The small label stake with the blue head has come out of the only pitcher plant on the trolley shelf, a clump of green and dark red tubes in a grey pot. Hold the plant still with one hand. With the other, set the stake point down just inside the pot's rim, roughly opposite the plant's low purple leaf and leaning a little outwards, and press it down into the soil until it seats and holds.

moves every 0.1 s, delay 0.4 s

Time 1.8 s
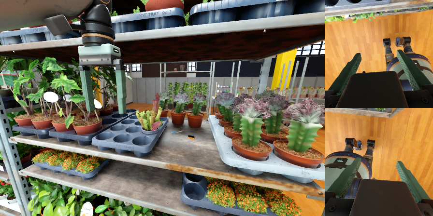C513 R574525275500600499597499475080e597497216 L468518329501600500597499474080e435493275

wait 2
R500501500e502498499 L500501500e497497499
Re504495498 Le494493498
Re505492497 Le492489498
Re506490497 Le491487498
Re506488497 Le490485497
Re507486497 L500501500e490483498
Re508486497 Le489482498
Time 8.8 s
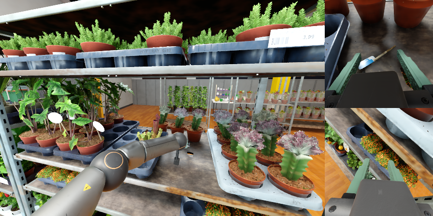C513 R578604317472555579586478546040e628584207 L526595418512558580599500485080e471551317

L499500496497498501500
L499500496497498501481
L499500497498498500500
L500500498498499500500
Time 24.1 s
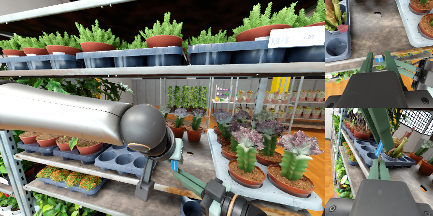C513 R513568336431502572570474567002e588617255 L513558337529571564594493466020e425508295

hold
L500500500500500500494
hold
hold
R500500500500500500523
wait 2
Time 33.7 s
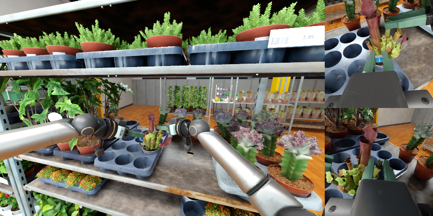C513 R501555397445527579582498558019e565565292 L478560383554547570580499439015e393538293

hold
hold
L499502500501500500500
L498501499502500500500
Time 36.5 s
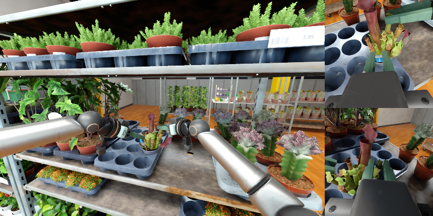C513 R501554397445527579582498558019e566565292 L479563384550556566580500440015e397535296

R499501500 L501502502
L500503501499500500510
L500503501499500500507
hold
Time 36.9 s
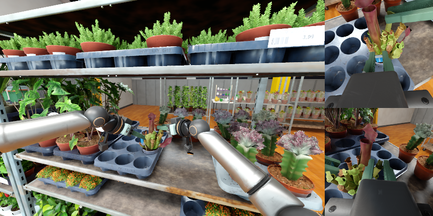C513 R501555397445527579582498558019e566565292 L480563385548561564580501440015e399533298

hold
L500501500
L496500494
L492498489501500500493
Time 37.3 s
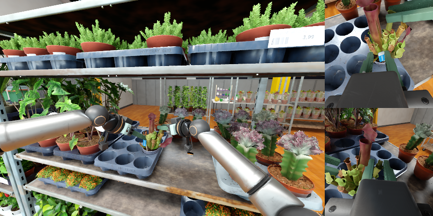C513 R501555397445527579582498558019e566565292 L480564385547562563580500440022e400533298

L492496491504501498500
L495496495507502495494e486507489
L499497499508503493500
L502497501509503492497
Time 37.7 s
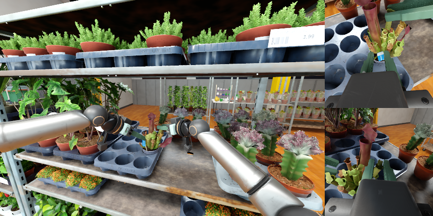C513 R501555397445527579582498558019e566565292 L478563382547562563580500440015e398534297

L502497503509503492500
L502497503510503492500
L501496502510503492500
L501497501509503493500
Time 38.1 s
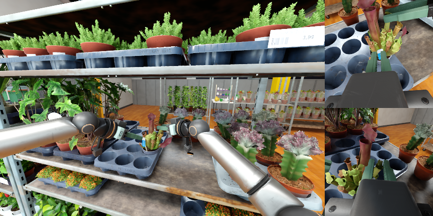C513 R501555397445527579582498558019e566565292 L477562382555550568578500437000e392538293

L501498501505502495500
hold
hold
hold
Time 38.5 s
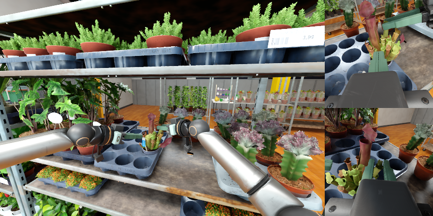C513 R501555397445527579582498558019e566565292 L478561382562535571575501434000e389542291

hold
hold
L500501500
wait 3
L506501506
L511501511
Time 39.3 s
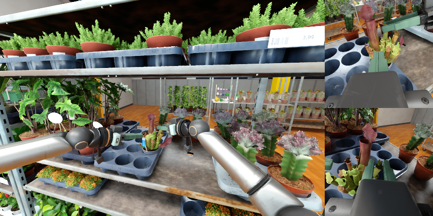C513 R501555397445527579582498558019e566565292 L478561383563531571575500433000e388544291

L512501511
L509502509
L505503505
L501504502
L500505500
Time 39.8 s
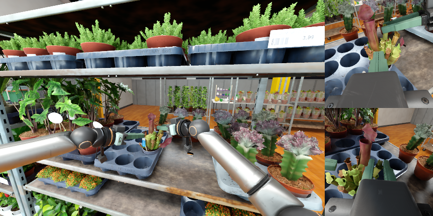C513 R501555397445527579582498558019e566565292 L480561385563531571575500433000e391543293

L500506500
L500507500
L499509500
hold
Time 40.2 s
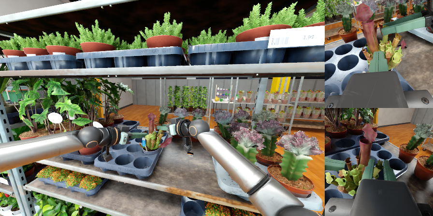C513 R501555397445527579582498558019e566565292 L483563387563531571575500433000e393543296

hold
hold
L499503501e502495500
L499498500e501493498
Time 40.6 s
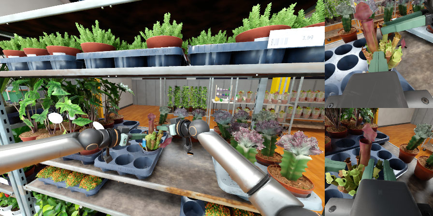C513 R501555397445527579582498558019e566565292 L483563387564529571574501433000e393543296

L496495497
L492494493
L489496490
L489498489
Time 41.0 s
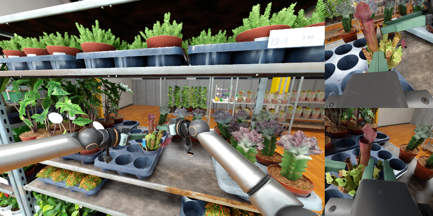C513 R500555397445527579582498558019e566565292 L483563387564530571574500433000e393543296

L493500493
hold
hold
hold
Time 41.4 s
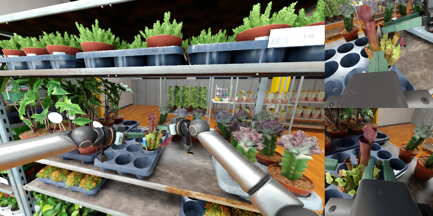C513 R501554397445527579582498558019e566565292 L479561383563531571575500433000e389543291

L490495488500500500540
R500501500500501500500 L479490475
R501501497500507499500 L475487469501500500500
R502501495500512499500 L476488470
R502502494500515500500 L477488471
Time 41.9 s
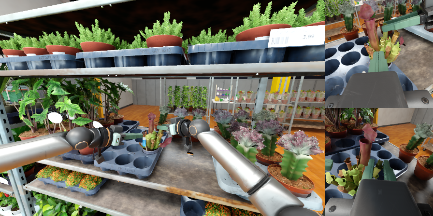C513 R501554397445527579582498558019e566565292 L478561383563531571575500433000e389544291

R502501493500516501500 L478489473
R501501493499516500500 L486494483
R500501493499515500500
R500501493500515500500
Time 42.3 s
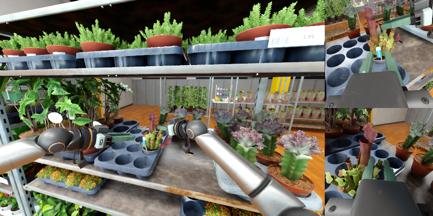C513 R501555396453527584587498550019e567565292 L468556371563530571575501434030e380551279

R500501493500516500500
R499501492500516501500 L500500500
R499501492500516501500e482494500
R499501493499516500500
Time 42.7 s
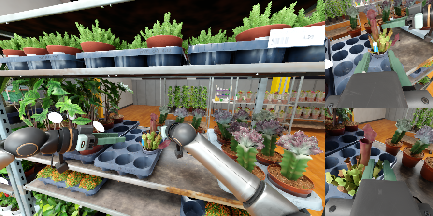C513 R502555393473527592596498529019e564567292 L462553363563530571575500433040e377558273

R498501493499516500500
R497501493500515500500
R497500493500514500500
R499500495499509500500
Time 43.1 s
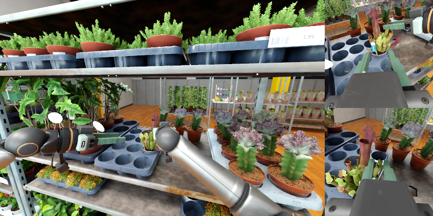C513 R502555390495526596600499505019e557566292 L462553363563531571575500433040e377557273

hold
hold
R500500500500500500500
hold
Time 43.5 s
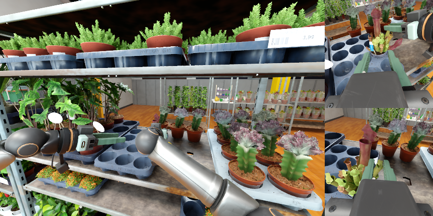C513 R502555387517527595598499482019e546563291 L462553363563531571575500433040e377558273

hold
R500500500500500500523
hold
hold
hold
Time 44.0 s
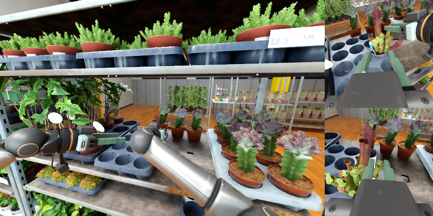C513 R502555387520527594598499480019e544562291 L462553363563531571575500433040e377558273

hold
hold
R499499495
R497496485
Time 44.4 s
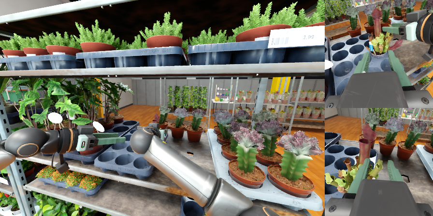C513 R502555387520527594598499480042e544562291 L462553363563531571575500433040e377558273

R497493475500499500500
R499491469501497500500
R501490466501496501500
R503490463501494501500e524506502
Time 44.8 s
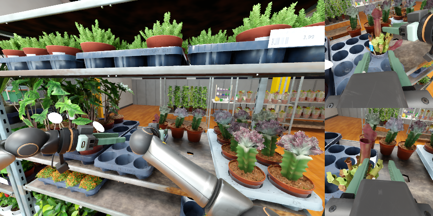C514 R501554384520527594598499480042e545563291 L462553363563531571575500433040e377558272

R503489461501493500500e524505501
R504489461501494500500e519503501
R503492469501495500500
R501496486
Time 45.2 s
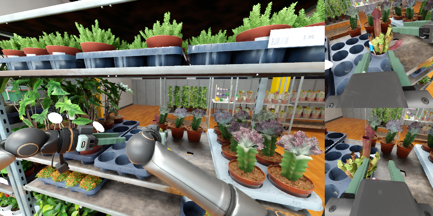C513 R501551371515526595599500485042e551566291 L462553363563531571574500433040e377558273

hold
hold
hold
hold
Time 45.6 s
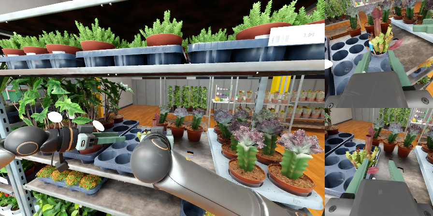C513 R502546357506524597600500494042e560566292 L462552363563531571575500433040e377557273

hold
hold
hold
hold
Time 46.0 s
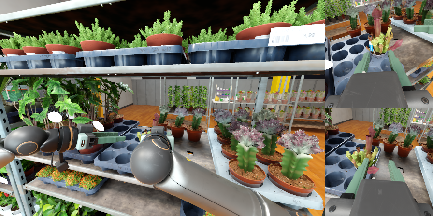C513 R502546357506524597600500493042e560566292 L462552363563531571575500433040e377557273

hold
hold
hold
hold
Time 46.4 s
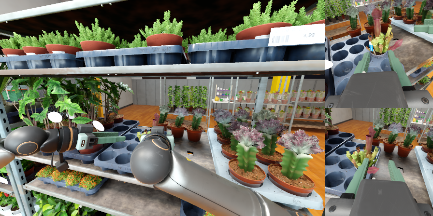C513 R502546357506524597600500493042e560566292 L462552363563531571575500433040e377557273

hold
hold
hold
hold
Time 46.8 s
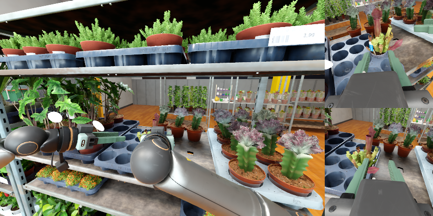C513 R502546357506524597600500493042e560566292 L462552363563531571575500433040e377557273

done
